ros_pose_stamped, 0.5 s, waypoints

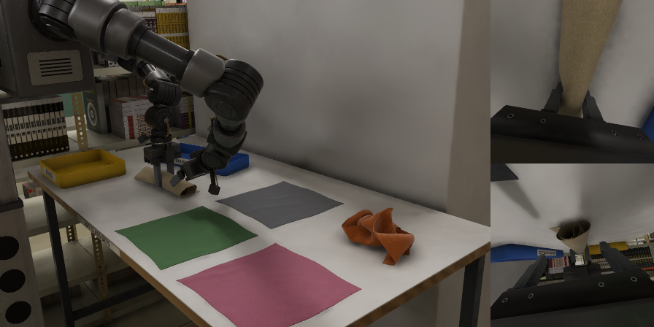R 405 -111 60, 1 84 -55, -100 -4 -8, 101. L 390 23 15, 0 0 -100, 100 8 0, 33. Base. Camera -282 -1322 514, 57 77 -29, 80 -60 -4
right_pose: {position: {x: 0.4055, y: -0.1106, z: 0.0601}, orientation: {x: -0.646, y: 0.597, z: 0.318, w: 0.353}}
right_gripper: {position: 0.1008}
left_pose: {position: {x: 0.3903, y: 0.0229, z: 0.0152}, orientation: {x: -0.679, y: -0.735, z: 0.001, w: 0.002}}
left_gripper: {position: 0.0335}
base: {forward: 0.0000, left: 0.0000, turn_left: 0.000}

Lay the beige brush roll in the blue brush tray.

left_pose: {position: {x: 0.3895, y: 0.0225, z: 0.0151}, orientation: {x: -0.679, y: -0.735, z: 0.001, w: 0.002}}
left_gripper: {position: 0.0275}
